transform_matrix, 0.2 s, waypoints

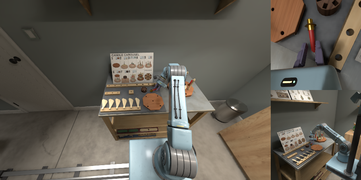R 625 -41 26, -37 58 -73, 85 52 -2, 23. Base. Camera 20 181 661, 68 -3 -73, -5 -100 0
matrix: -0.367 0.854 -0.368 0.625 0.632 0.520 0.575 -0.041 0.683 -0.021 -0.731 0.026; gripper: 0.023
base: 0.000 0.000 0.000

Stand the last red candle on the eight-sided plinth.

matrix: -0.367 0.855 -0.367 0.625 0.632 0.519 0.575 -0.041 0.682 -0.021 -0.731 0.027; gripper: 0.000
